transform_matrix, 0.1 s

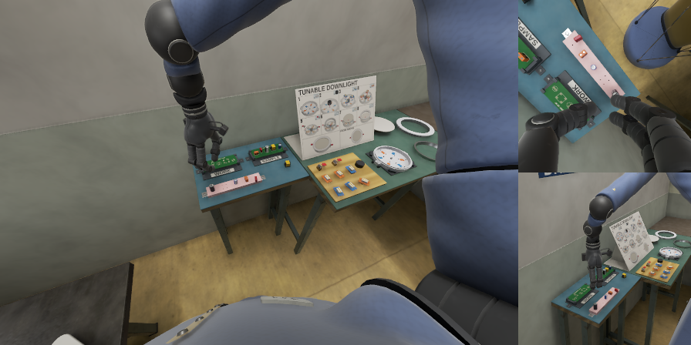R 577 91 142, 0 0 -100, -87 50 0, 20, tips 0 -24 175, 15 18 177, -15 18 177. Camera 134 -14 555, 66 -9 -74, -14 -99 0
matrix: -0.495 -0.869 -0.003 0.577 -0.869 0.495 -0.003 0.091 0.004 0.001 -1.000 0.142; gripper: 0.020; thumb: 0.000 -0.024 0.175; index: 0.015 0.018 0.177; middle: -0.015 0.018 0.177

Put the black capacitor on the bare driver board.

matrix: -0.394 -0.919 -0.003 0.566 -0.919 0.394 -0.003 0.101 0.004 0.002 -1.000 0.127; thumb: 0.000 -0.024 0.176; index: 0.015 0.022 0.178; middle: -0.015 0.022 0.178
